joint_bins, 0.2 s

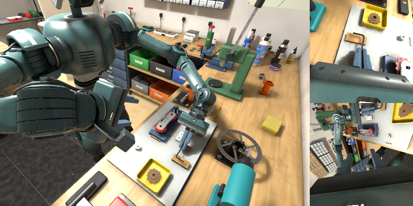R joints 96 60 -82 90 -41 80 27, 465 -194 284, -8 78 -62, 6 -62 -78, 50. L joints 74 17 -85 59 -65 56 -63, 573 -32 44, 0 -70 -71, -100 0 0, 3. Torso joints 446. Base. Camera 678 -404 557, -42 65 -64, 82 57 3

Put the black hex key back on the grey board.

128 128 128 128 128 128 128 116 127 127 128 127 128 128 127 1 128 128 128 128
